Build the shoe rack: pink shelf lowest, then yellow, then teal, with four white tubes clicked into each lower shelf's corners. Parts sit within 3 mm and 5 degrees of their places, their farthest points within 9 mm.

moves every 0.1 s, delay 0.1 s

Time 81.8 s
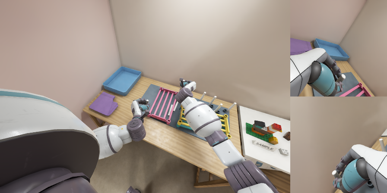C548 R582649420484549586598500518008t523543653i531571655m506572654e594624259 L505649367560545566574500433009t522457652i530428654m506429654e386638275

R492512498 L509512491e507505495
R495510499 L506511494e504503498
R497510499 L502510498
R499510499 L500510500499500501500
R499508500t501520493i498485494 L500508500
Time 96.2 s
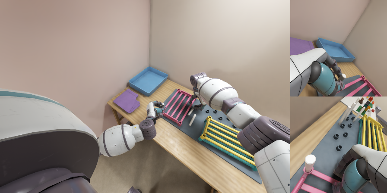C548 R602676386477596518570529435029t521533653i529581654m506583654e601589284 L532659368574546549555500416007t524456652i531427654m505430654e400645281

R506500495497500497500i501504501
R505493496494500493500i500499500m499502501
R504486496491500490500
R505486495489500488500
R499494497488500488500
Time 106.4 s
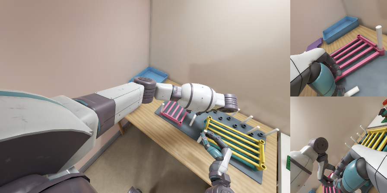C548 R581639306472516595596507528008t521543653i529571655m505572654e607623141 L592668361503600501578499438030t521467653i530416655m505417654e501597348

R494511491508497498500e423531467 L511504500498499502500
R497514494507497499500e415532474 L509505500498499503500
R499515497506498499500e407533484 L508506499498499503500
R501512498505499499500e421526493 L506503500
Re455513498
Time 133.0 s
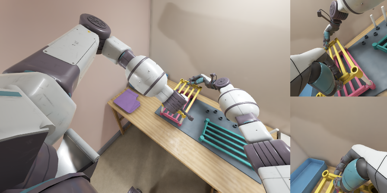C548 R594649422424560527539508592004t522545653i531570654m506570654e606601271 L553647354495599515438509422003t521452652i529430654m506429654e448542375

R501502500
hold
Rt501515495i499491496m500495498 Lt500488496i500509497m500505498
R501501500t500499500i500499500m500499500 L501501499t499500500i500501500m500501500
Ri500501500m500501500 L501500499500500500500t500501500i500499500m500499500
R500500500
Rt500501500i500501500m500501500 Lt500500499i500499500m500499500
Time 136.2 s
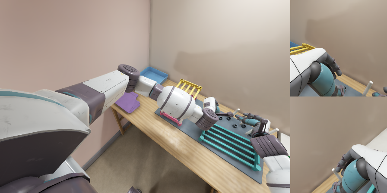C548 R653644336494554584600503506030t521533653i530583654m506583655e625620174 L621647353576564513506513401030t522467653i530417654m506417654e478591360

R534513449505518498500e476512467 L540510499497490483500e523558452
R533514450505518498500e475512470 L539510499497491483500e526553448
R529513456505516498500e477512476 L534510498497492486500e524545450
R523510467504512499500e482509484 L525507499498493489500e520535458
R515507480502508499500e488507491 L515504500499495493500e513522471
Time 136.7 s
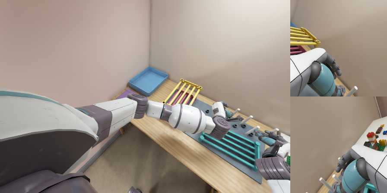C548 R670648312520545587598500478030t521533653i530583654m506583655e614625158 L641651354587543522523502403030t522467653i530417654m506417654e490618337

R507505491 L507502500e506511485
R502503498500502500500
hold
hold
hold
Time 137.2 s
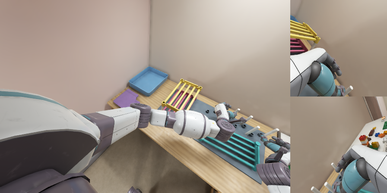C548 R674650306526543586596500471030t521533653i530583654m506583655e611627155 L645651353589538525528500404030t521467653i530417654m506417654e493624329

hold
R502504507 L507504503
R505508515 L515507505
R508513524e499510525 L524511507
R509515528e499510529 L528513508
R509516529e499511531 L530514509
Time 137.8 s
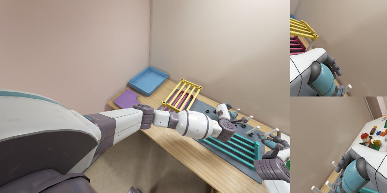C548 R676653311526543586596500471030t521533653i530583654m506583655e611630161 L651654355589538525528500404030t521467653i530417654m506417654e499623327

R508516528e497511530 L528513508
R507514523 L523513506e525497484
R506511518t500503500i500499500m500498500 L518511505t500499500i500501500m500502500e521494489
R503514510t500506500i500496500m500495500 L511513503500500500500t500495500i500505500m500505500e516492495
R501512507m500495500 L507511503e512491499
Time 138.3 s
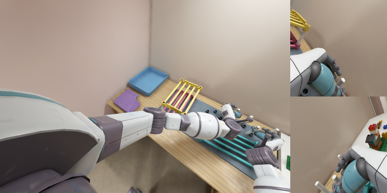C548 R680661324526543586596500471028t521534653i530583654m506582655e609635176 L664661359589538525528500404029t522467653i530417654m506418654e513619320

R501507504t500505500i500495500m500495500 L503506502t500496500i500505500m500505500e507494499
Rt500505500i500495500m500495500 L501503500t500496500i500505500m500505500e502498500
Ri500495500m500495500 Li500505500m500505500
Rt500505500i500495500m500495500 Lt500496500i500505500m500505500
Rt500500499i500495500m500499500 Lt500496500i500505500m500505500
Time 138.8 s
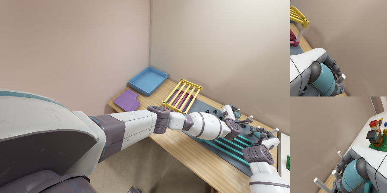C548 R680663326526543586596500471014t522541653i530575655m506575655e609635178 L665664359589538525527500404015t522460653i530425655m506425655e515618319

Rt500501500i500499500m500499500 Lt500501500i500503500m500505500
Rt500507498i500497499m500498499 Lt500497499i500502499m500501499
Rt501513497i500495498m500496498 Lt500491497i500505498m500501498
Rt501516495i499492497m500495497 Lt501485495i500507497m500502498
R500496499t502520493i499488495m500492496 L500495500t502480494i499511496m500506498
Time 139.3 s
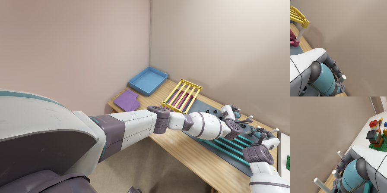C548 R680663326526543586596500471010t521543653i530573655m506574655e609635178 L665663359589538525527500404011t522460653i530428654m506428654e515618320

R500489500t502521493i499487495 L500486500t502479493i499513495m500507497
R500480501500499500500t502521493m501492497 L498473502e492501506
R498472503 L495462505i500514495m501507497e487503507
R492470511500498500500t501515495i500491497m501494498 L487458511500499500500e481501515
R483472522500498500500t501514495 L476459520e473498525
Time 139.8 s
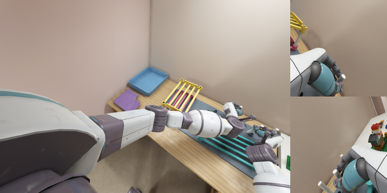C548 R679655327526543587596500472008t522544653i529572654m506573654e612633177 L664652361589538525528500404009t522457652i530428654m506428654e510618324

R476478531499496500500 L467466528500499500500e466496530
R474481535499494500500 L463470533499499500500e463496529
R474482536500492500500 L461472534500498500500e463494528
R474485535500491500500 L460476533500498500500e463494526
R474485535500492500500 L460477533500498500500e462493525
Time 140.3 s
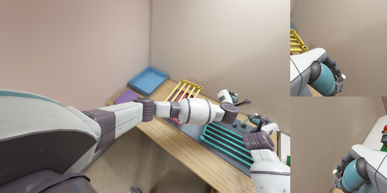C548 R669645340519544588598500479009t521544653i530572654m506573655e614633186 L649637373588539528530500405009t522458653i530428654m506428654e496617335

R475484535499493500500t501516495 L460477535e462491523
R473486536499493500500i500490496m500493497 L459479535500499500500e462491522
R473485536500494500500t502517495 L459479535500499500500e462490521
R473486535500494500500 L459480534500499500500e462488519
R473485535500494500500t501514496i499492498 L460479534500499501500e463487518
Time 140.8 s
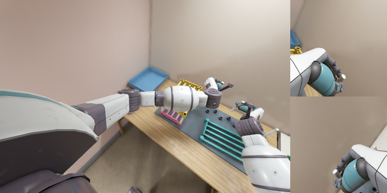C548 R655638359508545589600500491008t521544653i530572654m506573655e615632200 L629626390587539530533500405009t522458653i530428654m506428654e477612347

R474484535500494500500 L459477535500498500500e463485517
R472488535499494500500i499491497 L459480534e463486516
R473486536500494500500m501494498 L459479535500499500500e463484514
R473484536500494500500 L460478535500499501500e464483513
R473485535500494500500t501515495 L459479534500498501500e465482511
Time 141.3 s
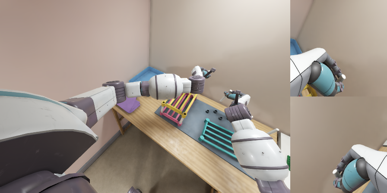C548 R641631377499545589600500502009t522544653i529572654m506573655e613631215 L608615408586539532535500406009t522458653i530428654m506428654e458605355

R473487535499494500500t501516495i500491497 L458482534e465483510
R473485536500494500500 L458484535500498500500e465484508
R474485535500494500500t501517495i500490497m500493497 L457491536500498501500e465485505
R474487534499494500500 L460505533500498501500e469491501
R476486533499495500500t502518494i500489496 L467521528500498500500e475499497
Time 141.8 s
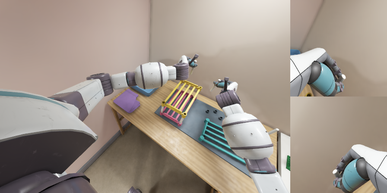C548 R627624395489546588599500512009t522544653i530573654m506573655e611627232 L587607426585540535538500407009t522458653i530428654m506428654e440597359

R480489527499496500500t502520493i500487495m500492496 L478533519
R485493520500497500500t502521492 L490530509500499500500
R492493511501498500500 L497518503
R497498504t501515495i499491497m501494497
Rt501514495i499492497
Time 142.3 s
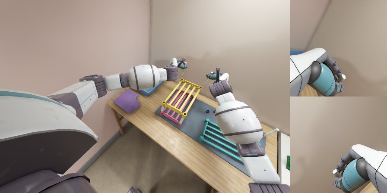C548 R618619407483546587598500519008t522544653i531572654m505573654e608623244 L577619434584541536540500408009t522458653i530428654m506428654e433600357

hold
Rm500494498 L500501500t503480493
R500500500
hold
R498502499499500499500 L501502497
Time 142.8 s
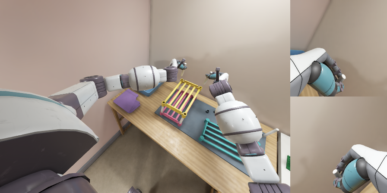C548 R618619407483546587598500519009t522544653i530572654m506573655e608623244 L577619434584541536540500408009t522457652i530428654m506428654e433600357

R493507498498500498500 L503506492499500501500
R488511497498500497500 L504511489
R487513497498500497500e496504498 L504513489e503505498
R490512498 L503513491
R495511499 L502510495
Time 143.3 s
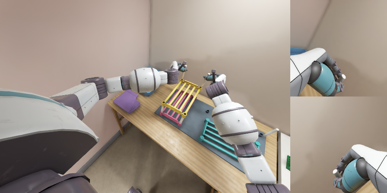C548 R614623406485549586598497519009t522544653i530572654m505573655e606625243 L578624430583542536540500408009t522457652i530428654m506428654e434602356

R498510500 L501510498
R500510500 L500509500
R500506500 L500507500
R500504500
hold
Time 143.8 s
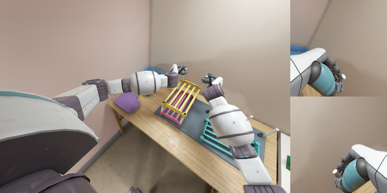C548 R613628406485549586598497519009t522544653i530572654m505573655e605627242 L579628429583542536540500408009t522457652i530428654m506428654e435604354

hold
hold
R500508500t501517495i499489497m501493497 L500508500t504476492i499516494m500509496
R500515501t502522492i499486495m501491496 L501515501t505469488i499521491m500511495e502504498
R500520502t502523492e497504499 L501520501t505468487m501511494e504506497
R500521502t502525491i500484494m500490496 L502521501i499522491m501512495e504506497
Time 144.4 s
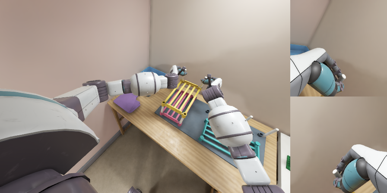C548 R613630407485549586598497519008t522544653i530572654m506573654e604628243 L579630430584541536540500408008t523457653i530428654m505429654e435605354

R501521503t502528489i499482493m500489496 L503522501t502468486m501511495
R501521504498500500500t502532487i499480492
R501519505t502533486i498479491m501488495
hold
Ri499479491
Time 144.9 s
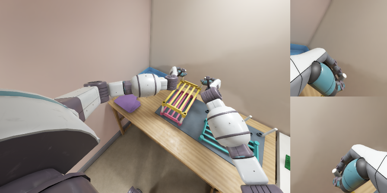C548 R614631408486548587598495519007t524546653i530572654m506573654e605628245 L580631432584540537540501408008t525456652i532428655m507429654e437606356

R501514504498500501500t500517494i500489496m500493498 L503514503t500483495i498512496m500506498
R501505501499500501500t500499500i501500500m499500500 L502505501499500501500t499500500i500501500m500501500
R501500501500500500500i499500500 L501501500500500500500t500501500i500499500m500499500
R501500501t499499500i499499500m499500500 L502499501
R500496501t498499500i499499500 Lt498500499i500500499
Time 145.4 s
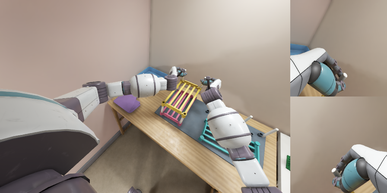C548 R612631405486548587598494519010t526544653i531574655m506575654e604629241 L578631428584540537540501408011t527458653i533426655m507427654e434606353

R500495500i500500499m500501500 L501495500t498501500m500499500
R500491499t499495500i500504499m501505500 L499491499t499504500i500495500m500494500
R500483496t498490499i500509499m501510499e507493499 L497483498t497510500i499490500m500488500e495490504
R506480488500501500500t497490500i500510500m500509500e512493492 L496472497500501500500t497509500i498491500m499490500e491484507
R516482477500502501500t498494500i500505500m500504500e516496482 L498459496500504500500t497504501i498496500m499495501e490479510
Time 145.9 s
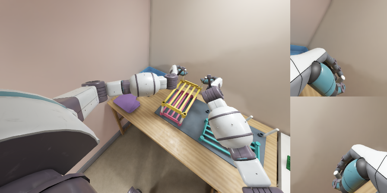C548 R613626405486548587598494519020t524538653i530579654m506580654e605627241 L578627428584540537540501408022t525463653i533421655m507421654e434605354

R527492466500504501500i500501501e515502471 L505454489500506500500e492479511
R534503458501507501500m500499500e511508464 L515458477499508500500m500501500e499483510
R537513455501509501500e507511460 L524474464499509500500i499500500e505492506
R538516454501510501500e505511459 L530492457500510500500e510501501
R538516455501509501500e505508459 L532510453500510500500e513510497
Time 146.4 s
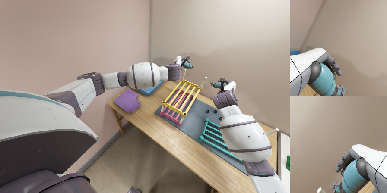C548 R626623388494546588599495510031t522532653i530584655m506584654e611629227 L583607420587539528531501405030t522467654i530417655m506416654e432596359

R537517456501508501500e506506459 L532520454500509499500e516516493
R538517456501508501500e506504459 L532526455499508499500e518520491
R538517455501508500500e505503459 L533528456499507499500e521521490
R538516455501507500500e505501459 L534527457500507500500e524521489
R537517455501507501500e504500460 L535528459500506500500e527521488
